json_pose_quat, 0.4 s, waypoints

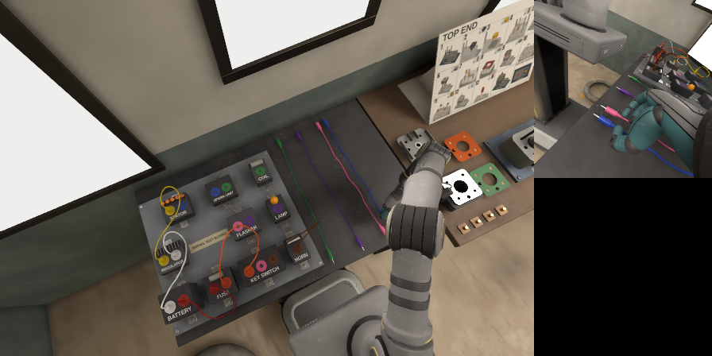R 313 -247 37, -38 2 -93, 5 100 0, 10, tips 15 24 90, 14 55 92, 5 37 62. Base. Camera 282 130 901, 35 -11 -93, -45 -89 -6
{"arm": {"position": [0.313, -0.247, 0.037], "rotation": [0.192, -0.023, -0.981, -0.004], "gripper": 0.010, "thumb": [0.015, 0.024, 0.090], "index": [0.014, 0.055, 0.092], "middle": [0.005, 0.037, 0.062]}, "base": [0.000, 0.000, 0.000]}

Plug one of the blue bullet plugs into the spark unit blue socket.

{"arm": {"position": [0.314, -0.240, 0.039], "rotation": [0.193, -0.023, -0.981, -0.004], "index": [0.014, 0.054, 0.092], "middle": [0.005, 0.037, 0.063]}}
